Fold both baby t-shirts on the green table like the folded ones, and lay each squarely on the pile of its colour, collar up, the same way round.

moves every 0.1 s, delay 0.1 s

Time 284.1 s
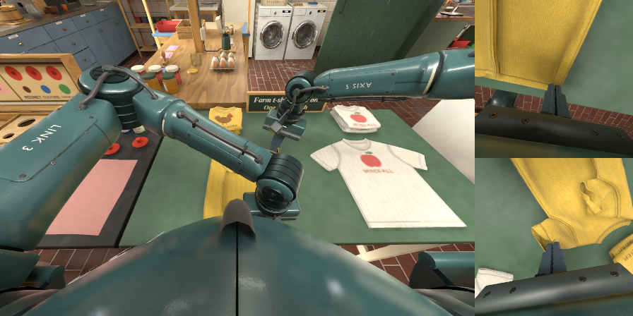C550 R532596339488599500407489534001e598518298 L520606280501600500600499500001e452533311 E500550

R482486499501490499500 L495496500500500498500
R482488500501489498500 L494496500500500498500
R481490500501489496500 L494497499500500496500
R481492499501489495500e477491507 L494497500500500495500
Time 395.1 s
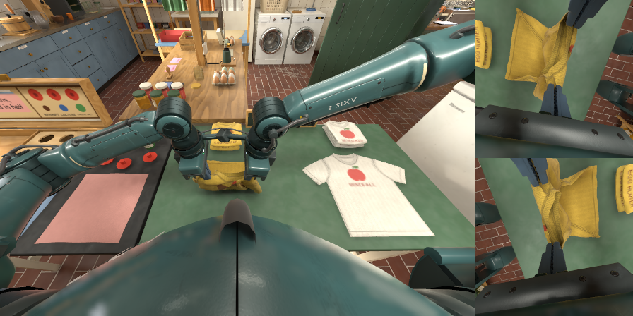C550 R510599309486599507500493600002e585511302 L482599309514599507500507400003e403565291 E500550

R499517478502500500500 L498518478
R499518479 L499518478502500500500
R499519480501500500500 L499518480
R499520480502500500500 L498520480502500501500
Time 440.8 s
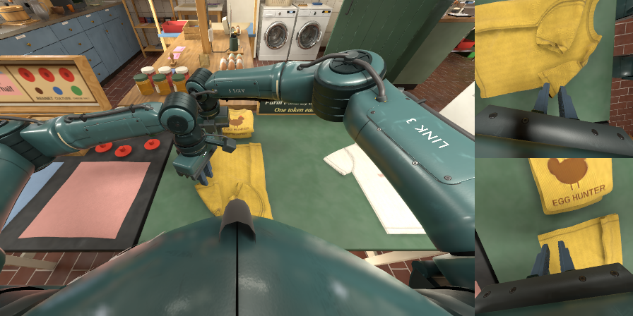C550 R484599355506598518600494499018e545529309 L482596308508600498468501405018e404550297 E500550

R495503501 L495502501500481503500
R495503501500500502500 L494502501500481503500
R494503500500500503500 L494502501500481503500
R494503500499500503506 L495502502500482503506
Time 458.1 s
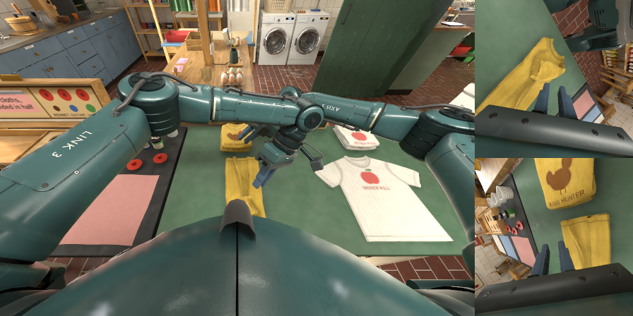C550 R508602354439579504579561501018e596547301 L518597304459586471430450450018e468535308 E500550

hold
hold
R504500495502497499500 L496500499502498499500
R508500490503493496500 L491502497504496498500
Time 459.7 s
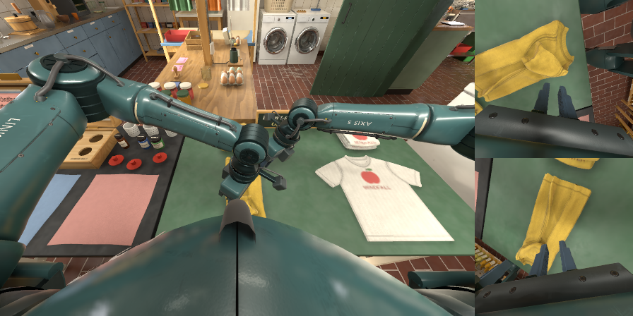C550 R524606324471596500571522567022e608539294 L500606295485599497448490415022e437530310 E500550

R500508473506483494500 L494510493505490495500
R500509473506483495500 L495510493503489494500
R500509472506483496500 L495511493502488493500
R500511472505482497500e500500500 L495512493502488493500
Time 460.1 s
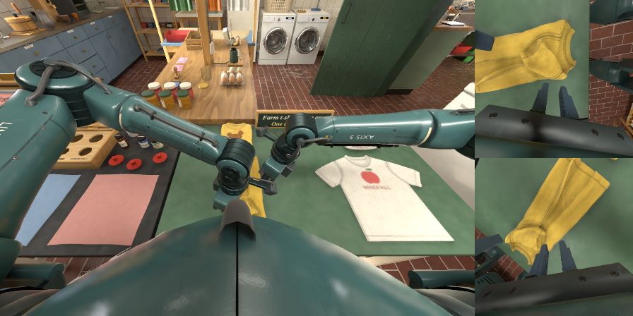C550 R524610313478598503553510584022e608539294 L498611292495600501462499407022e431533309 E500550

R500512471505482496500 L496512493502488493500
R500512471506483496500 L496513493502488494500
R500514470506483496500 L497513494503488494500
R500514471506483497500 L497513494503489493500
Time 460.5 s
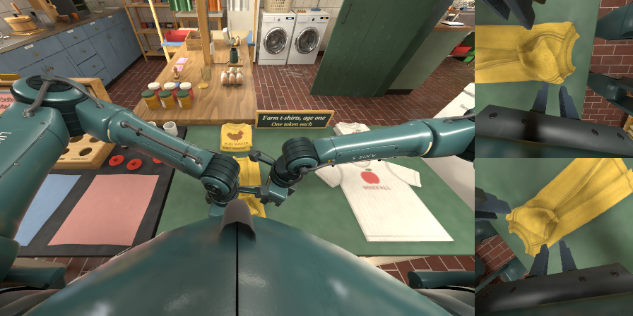C550 R524616300482598506530499596022e607541295 L496616289504600504480505402022e426538308 E500550

R500515471505482497500 L498514493503489493500
R500515471505483496500 L498514493502489493500
R500513476505486497500e489507506 L499511495502491495500
R500509483503490498500 L499508497501493496500
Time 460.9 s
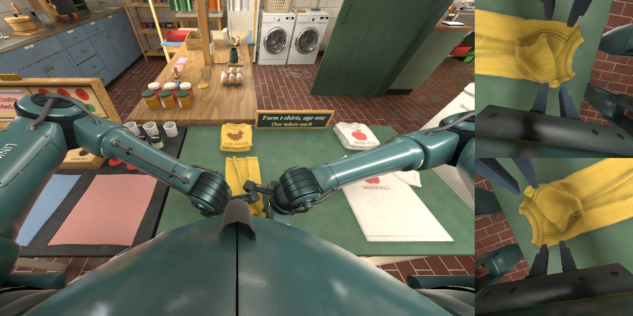C550 R524622289485598510505491599022e603545297 L496622287513599509496510401022e421544306 E500550

R501505491501495499500
hold
L500500500
hold
R499501500500500499500 L500502499500500500505
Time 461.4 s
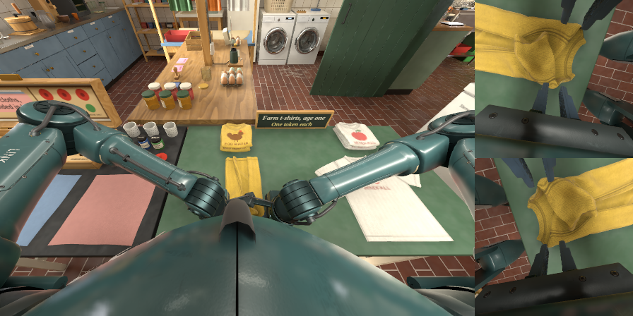C550 R524623286485598510501490599022e602546297 L495623286514599510499510400022e420546306 E500550

R499509498499500498500 L501509497500500497500
R498518497498500496500 L501517495500500495500
R498522497499500496500 L501522495500501495500
R498520498500500497500 L502521497
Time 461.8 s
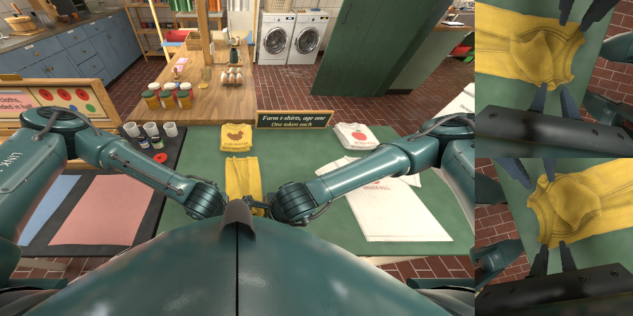C550 R524628285489599509500491600022e598550299 L496628285519598509500510400027e418551304 E500550

R500513499 L501513499500500499500
L501505500
hold
hold
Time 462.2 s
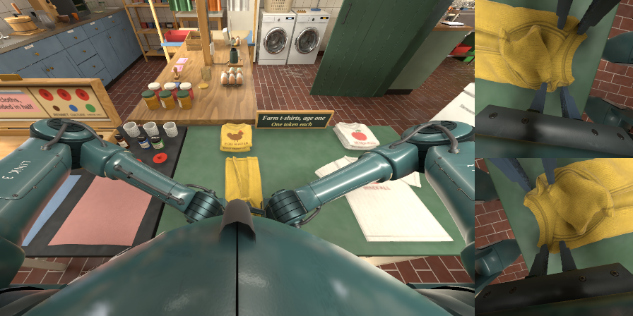C550 R524633285491599509500491600022e597552299 L496632284521597509500510400027e418554303 E500550

hold
L500500500
R500501501 L500501500
R499503501 L500502500
R499503500 L500503500
R500503500 L500503500
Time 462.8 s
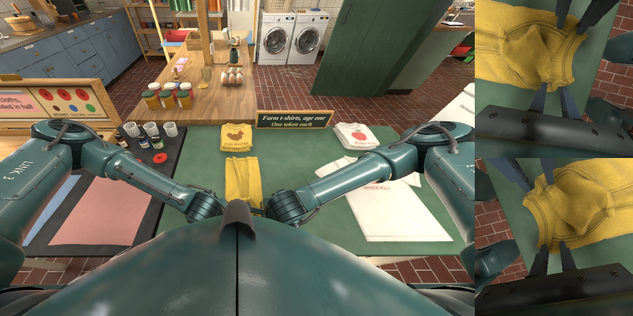C550 R523634285491599509500491600022e597553299 L496633284521597509500510400027e418554303 E500550

R500503500 L501503500
R500503500 L501503501
R500502500
R500502500 L500503500
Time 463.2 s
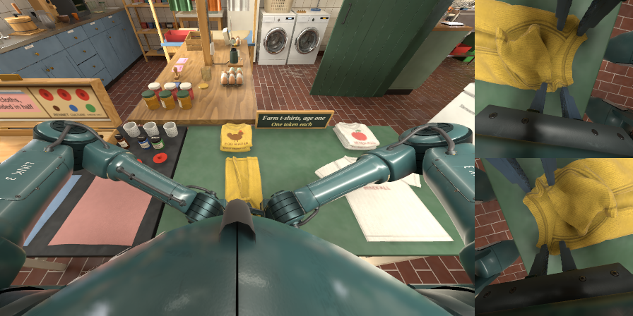C550 R523635285491599509500491600022e597554299 L497634284521597509499510400027e419555303 E500550

R500503500
hold
R500503501500500500496 L500502500499500500496
L500502501
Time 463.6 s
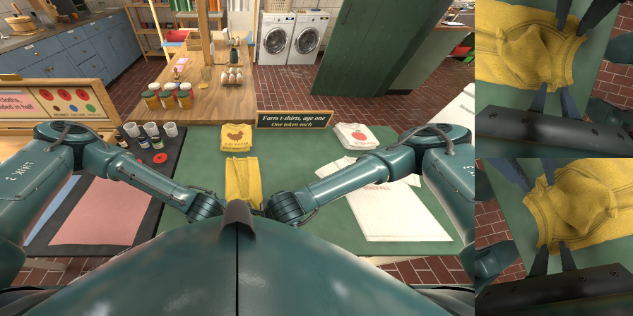C550 R523635285491599509500491600022e597554299 L497634284521597509499509400023e418555303 E500550

R500502501500501500492 L500502502500500500494
R500502502 L500503502
R500502502500500500497 L500503501500500500496
R500502502 L500502501
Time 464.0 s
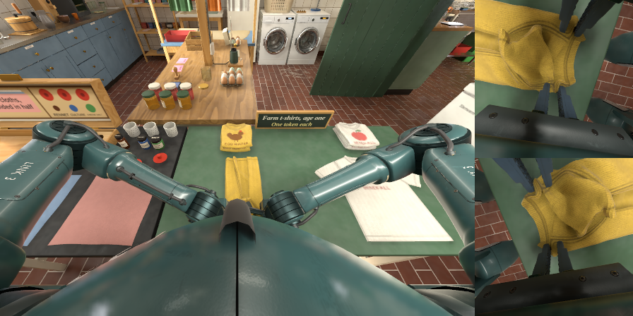C550 R523635286491599509501491600012e597554299 L497634285521597510499510401014e418555303 E500550

R500502502499500500496 L500502501499500500495
L500503501
R501503502 L499503501499500501497
R501503502500500500497 L499503502
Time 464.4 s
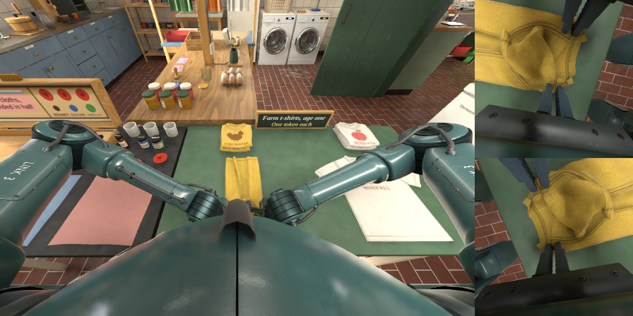C550 R523635286491599509501491600007e597554299 L497634286521597509499509400004e418554303 E500550

R501502502
R500502502 L500502502500500500500
hold
L500503502
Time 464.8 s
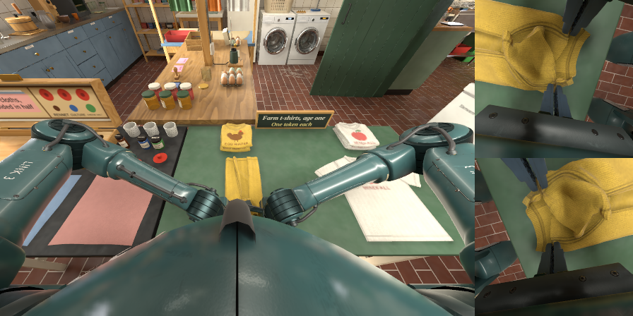C550 R523635287491599509501491600003e597553299 L497634286521597509499509400004e418554304 E500550

hold
R501503501
L499502501
hold
hold
L500503501
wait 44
R501494503500500501500 L499495503
R501485506500500502500 L499486506500500501500
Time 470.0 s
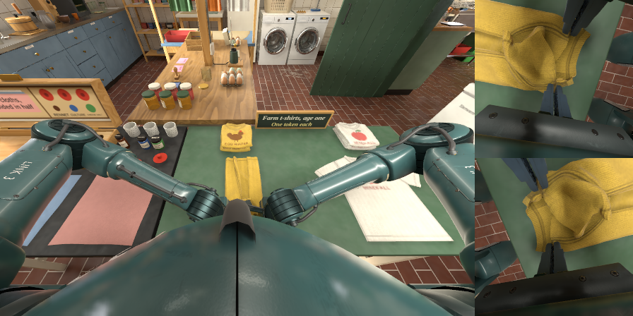C550 R523635287491599509501491600003e598553299 L497634286521597509499509400004e418554304 E500550

R501475510500500502500 L500476511
R500468514500500502500 L500469516500499501500
R499466519 L499466520499499501500
R499468523 L499467522
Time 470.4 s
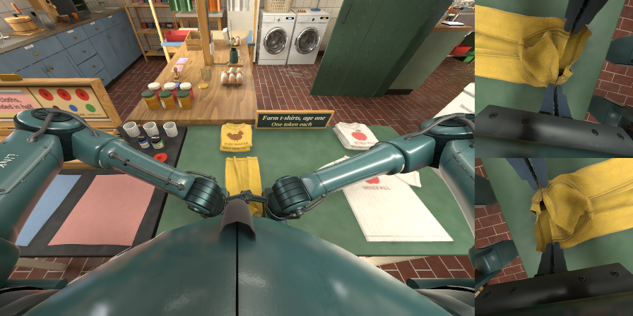C550 R524623292488599509501491600003e602544298 L496623291519598509500509400004e416544304 E500550

R499470525499500500500e505475500 L499469525499500500500
R498471526 L499471526499500500500
R498472527499499500500 L499471526499500500500
R499473527e501492500 L498472527498500500500e494479497
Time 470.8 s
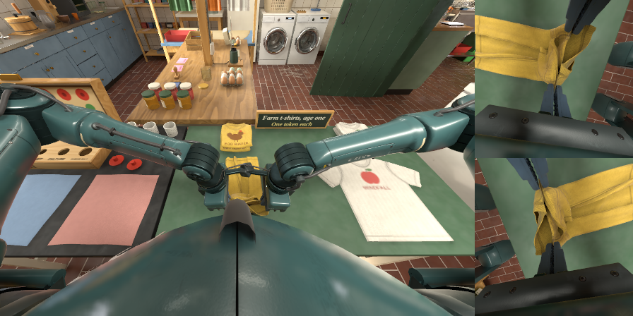C550 R523610302488599507501493600003e603534298 L496610302519598508500508400004e413535304 E500550

R499473528499500500500e501485499 L498473528
R499474528498500501500e498481500 L499474529498500500500
R498478532498500501500 L499478531498500499500
R498486534497500500500 L498485533497500499500
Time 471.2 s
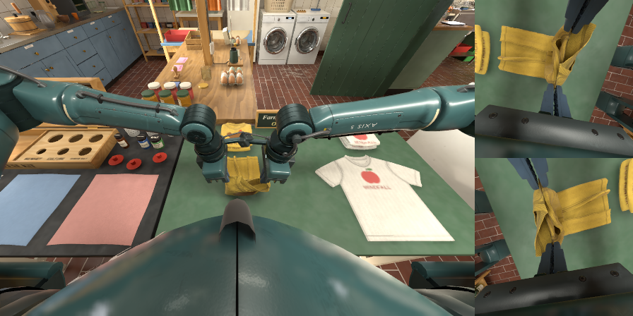C550 R523598314487599505500495600003e602528298 L496598314519598505500505400004e412528303 E500550

R498498535496500500500 L497498535496500500500
R498507536494500500500 L498508536494500500500
R498514536494500500500 L498515535493500500500e514511507
R499518534494500500500 L498518533494500500500
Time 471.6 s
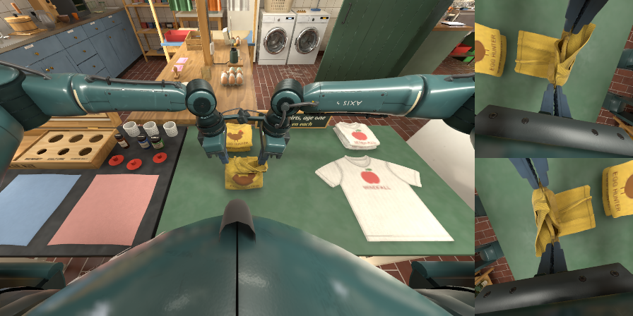C550 R522598330487599497500503600003e596531302 L495598329519598497499497400004e416532305 E500550

R499521532494500500500 L498521531494500500500
R499523531494500500500 L499523530494500500500
R499525529494500500500 L499525528494500500500
R499527528494501500500 L498527527494500500500
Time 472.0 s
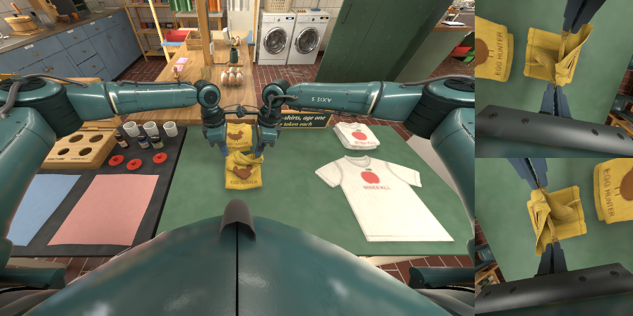C550 R521608343487598487500513599003e586539306 L494607342519597488499488401004e424539308 E500550

R499528527495501500500 L498528527494499500500
R500527526495500500500 L499527525495499500500
R500522521495500500500 L499522520496500500500
R500516515496500500500 L499517514497500500500
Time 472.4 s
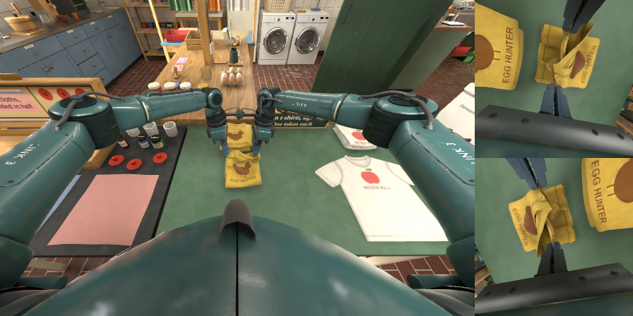C550 R521619353487597478500522598003e572547308 L494618353519596479499479402004e437548309 E500550

R500509508 L499509507
hold
hold
hold
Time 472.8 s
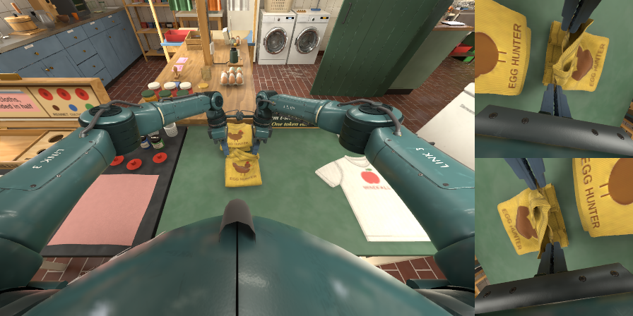C550 R521622356487596476500524597003e568549309 L494622356519595477499477403004e441550309 E500550

hold
hold
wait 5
L500500500499500500500
hold
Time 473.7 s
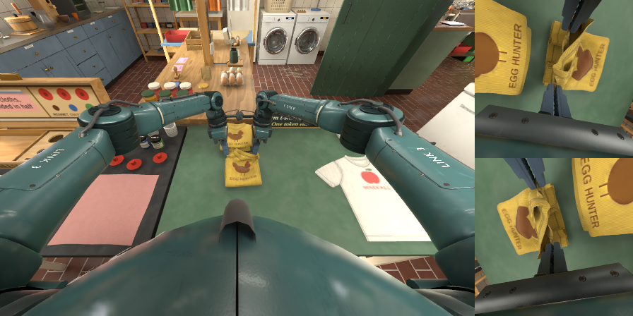C550 R521622356487596476500524597003e569549309 L494622356519595477500476403004e441550309 E500550

hold
hold
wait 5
R501503502499500500500 L501504502499500500500
R501506504497500500500 L501507503497500500500
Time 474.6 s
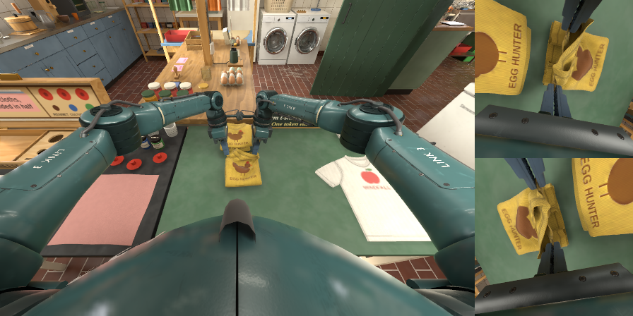C550 R521623357487596476500524597003e568549309 L494622356519595476499476403004e442551309 E500550

R500507505496500500500 L501509504496500500500
R500507504497500500500 L500508503496500500500
R500504502498500499500
R501501501499500499511 L500501500499500501510
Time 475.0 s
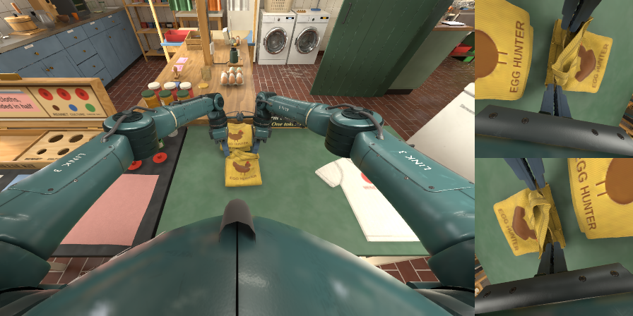C550 R521625358487595471501529596003e560552309 L494625357519594471499470404004e451554308 E500550

R501499502500500500500 L499498502
R503498504 L498497504500500500500
R505495505 L496495506
R507493505 L493493506
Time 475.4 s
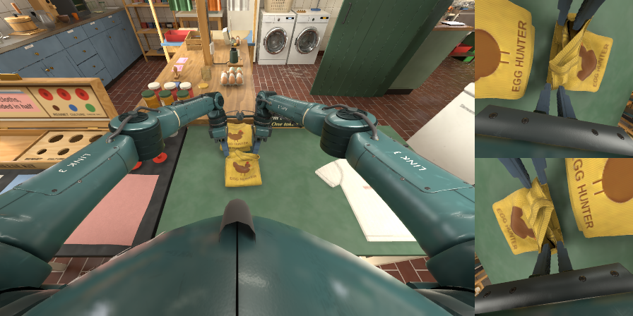C550 R522624359487595471501529596014e558552309 L493624359519594471500470405014e453553308 E500550

R511491505 L489491505
R514490505 L486490505
R516489504 L484489503
R515490502 L485490501
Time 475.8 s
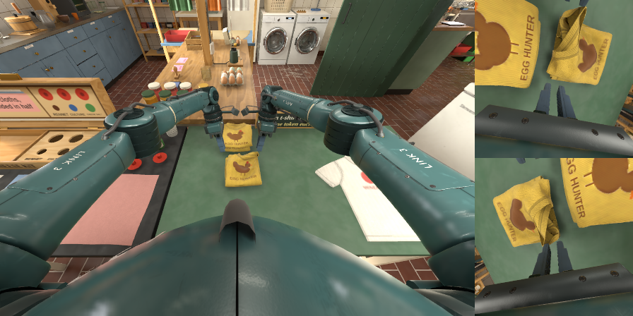C550 R528620361487595471501529596014e562549309 L488620361518594471500470405014e449551309 E500550

R509493500 L490493501
hold
hold
hold
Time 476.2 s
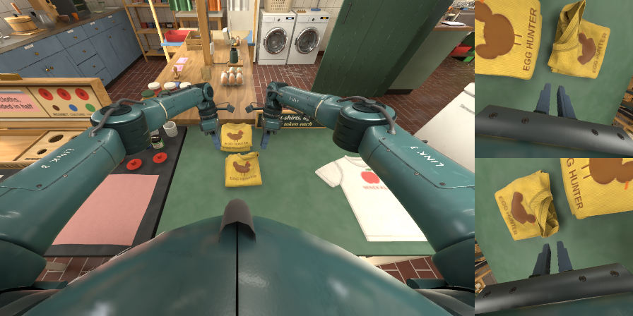C550 R530618361487595471501529596014e565548309 L485618361519594471500470405014e446550309 E500550

R500500500
hold
L500501499
hold
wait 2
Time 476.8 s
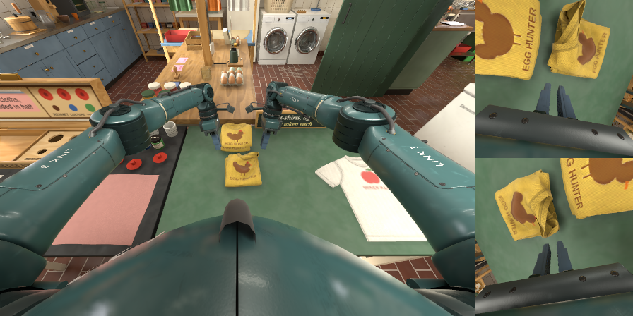C550 R530618361487595471501529596014e565548309 L485618361518594471500470405014e446550309 E500550

hold
R499498499502500500500
R496496498505500499510
R494494496508500498500
R491494494511500498500
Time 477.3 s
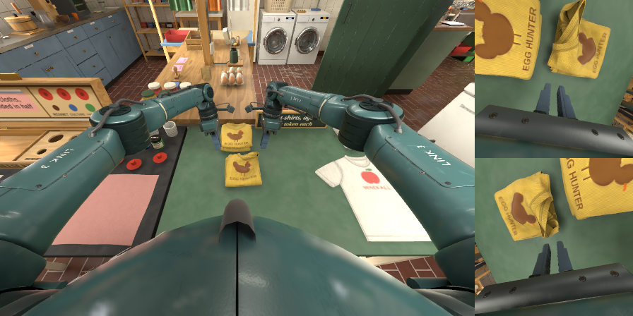C550 R529617361488596476501524597018e571546309 L485618361518594471500470405014e446550309 E500550

R490497493512500499500
R488501492512500499504
R489504494511500499500e512491498
R491508496509499499500
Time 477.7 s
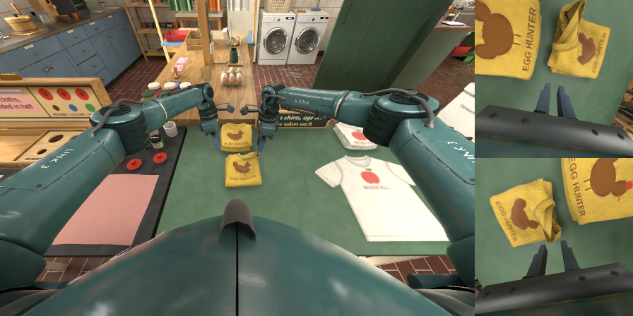C550 R525617358491599493501507600028e579542308 L485618361518594471500470405014e446550309 E500550

R495512498505500499500
R497514499502500500500
R499512500
R500509500
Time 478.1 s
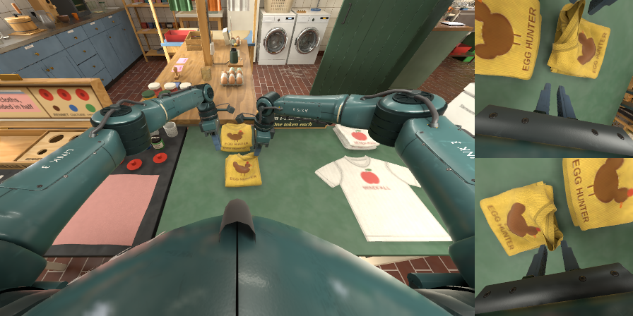C550 R523622358491600500501500600028e579544308 L485619361518594471500470405014e446550309 E500550

R500505500
hold
hold
R500500500500500500472
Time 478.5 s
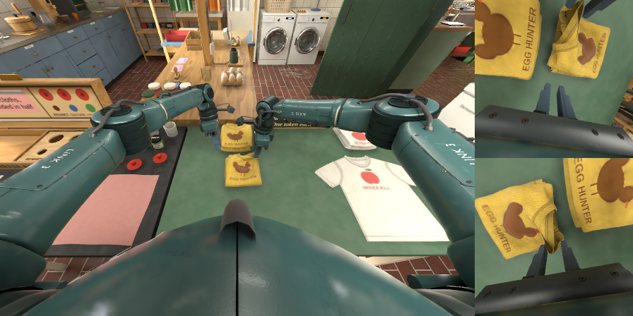C550 R523624357491600500500500600028e579545308 L485619361518594471500470405014e446550309 E500550

hold
hold
hold
hold
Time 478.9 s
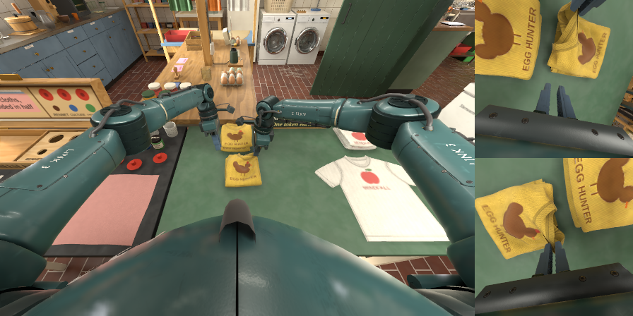C550 R523624357491600500501500600002e579545308 L485619361518594471500470405014e446550309 E500550

hold
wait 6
R500500503499500500500
R500500505498500500500
R499500508496500499500
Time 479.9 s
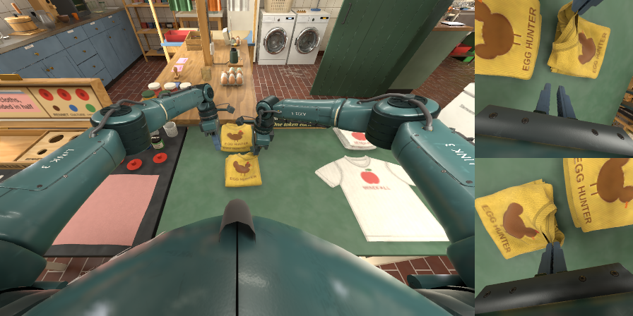C550 R523624358491600499500501600002e578545308 L485619361518594471500470405014e446550309 E500550

R499500510495500498500
R498501511495500499500
R498503511496500499500
R498505510496500500500
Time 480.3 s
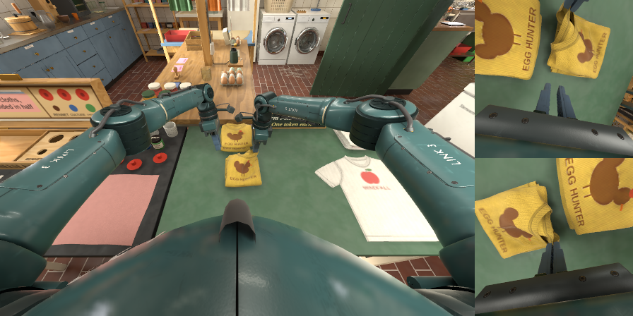C550 R522624362493599492501508600002e568547309 L485619361518594471500470405014e446550309 E500550

R498507508496500500500
R498507506497500500500
R499505504498500500500
hold
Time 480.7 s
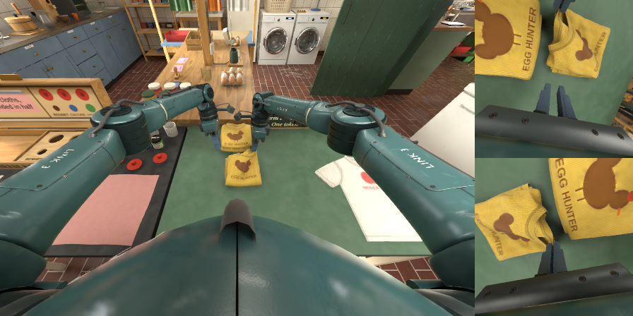C550 R521627365493599487501513599002e559551309 L485619361518594471500470405014e446550309 E500550

R500501501500500500512
R500497503
R501495504
R502492504
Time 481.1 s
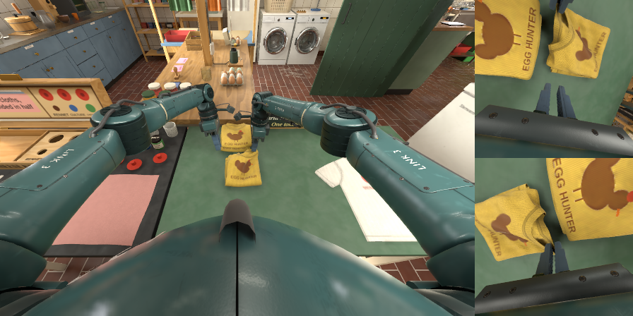C550 R522626366493599486501514599014e558551309 L485619361518594471500470405014e446550309 E500550

R504490504
R508489503
R511489501
R508493500
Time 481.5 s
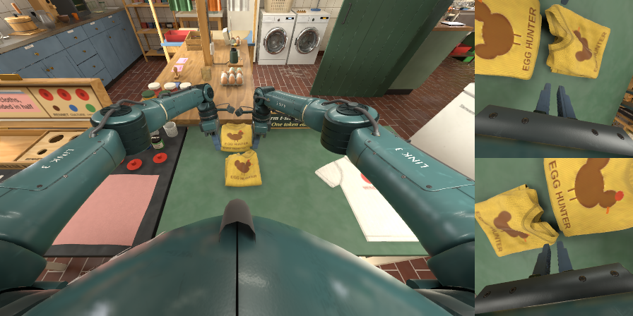C550 R524622367493599486501514599014e561548309 L485619361519594471500470405014e446550309 E500550

hold
hold
hold
hold
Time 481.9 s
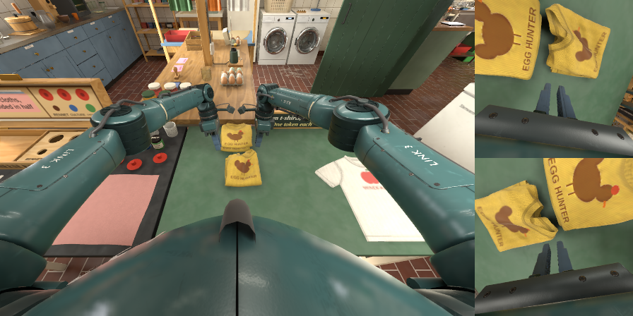C550 R525621368493599486501514599014e562548309 L485619361518594471500470405014e446550309 E500550

hold
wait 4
R501499499501503500500 L500500501501496501500
R501498499502507501500 L500500500503492501500e481494502
R502497498503512501500 L500499499504488501500
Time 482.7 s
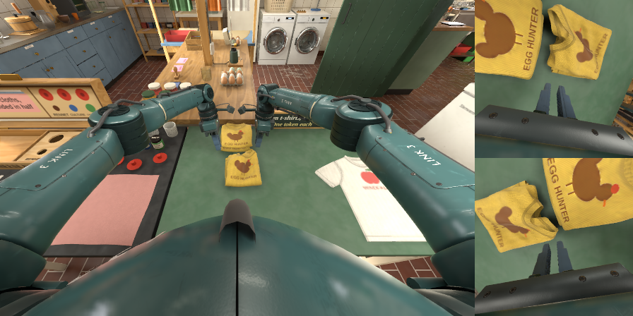C550 R526621367492599488505512599014e565547309 L485619361519595474505472404014e443549309 E500550

R502497497503516501504 L501499499504485502504
R503497496503518502500 L502499500505483502500
R503497496504518502500 L502499499505483502500
R502498496504517502500 L501499498505483502500
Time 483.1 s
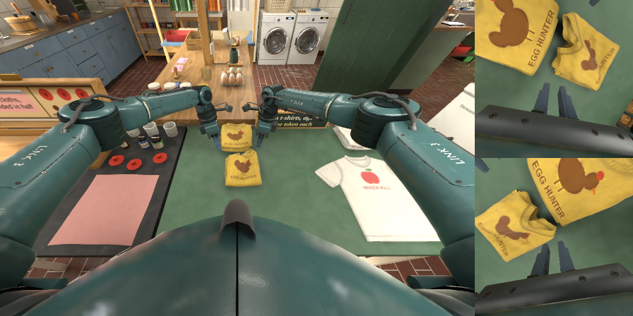C550 R527619366488599496530507595018e575545308 L486618360521597485528479406018e432546309 E500550

R501498496504517502503 L501499498505483502503
R502499496503518502500 L502500499505483502500
R502499496503518502500 L502500499504483502500e490491498
R501499496504517501500 L502500498504483502500
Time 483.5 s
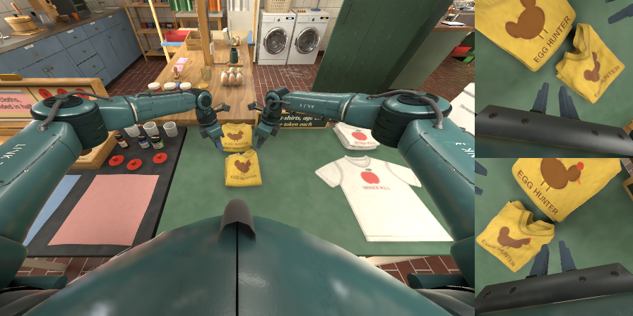C550 R527619364486599505553503585021e583543307 L487618360521598498551487415021e426544308 E500550

R500499496504517502504 L502500498505483502504
R500500495503517503500 L502500498505483501500
R501500495503517503500 L503500499504483500500
R500500496503517504500 L503500498504483498500
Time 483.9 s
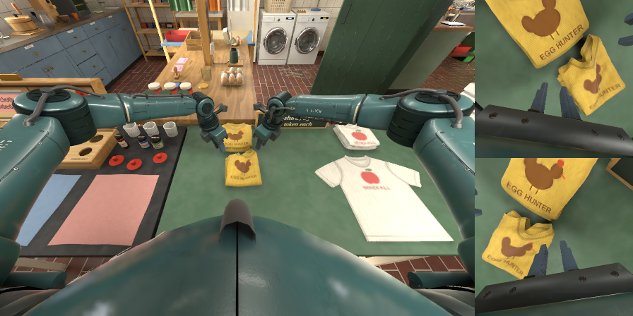C550 R527619362485598515572501569025e588541305 L488618359518598509571494430025e423541307 E500550

R500500496503517505504e510495496 L502501497504483496504e491494498
R500501495503517505500 L502501497504483495500
R499501495503517506500 L503502497504483496500
R499501495503516506500 L503502497504483496500
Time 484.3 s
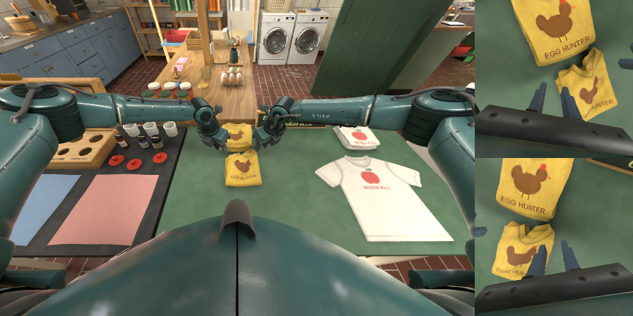C550 R527619361482596524587504549029e593539303 L489618357520596520586492449029e420539306 E500550

R499502495503517506504 L504502497504483496504
R499502495503517506500 L504502497504482495500
R499502494503517506500 L504503497504482496500
R499502494503516505500 L504503496504483496500
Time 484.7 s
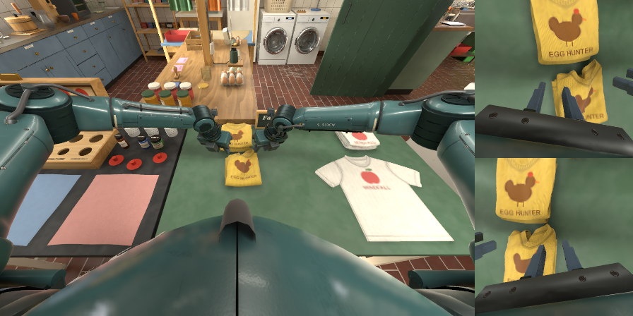C550 R527619358481592533596510527033e596540302 L491619356520593531596489472033e419539306 E500550

R498503494502516505503 L504503496504484496503
R498503496502513504500 L503503497504486496500
R499502497502510503500 L502502498503490497500e503501501
R499501498501505502500
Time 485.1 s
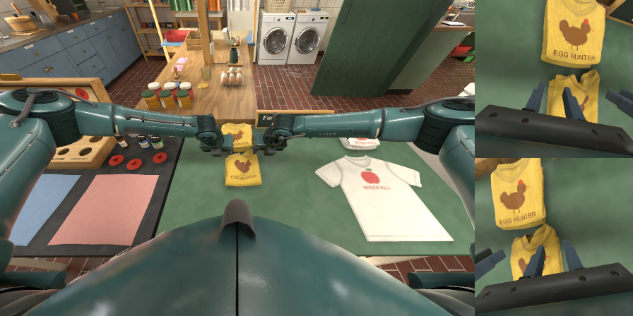C550 R526621356483590540599515508036e597542301 L492621355518590540598485491036e419541306 E500550

hold
hold
R500500501500500500500 L500500500
L501500500499499500500
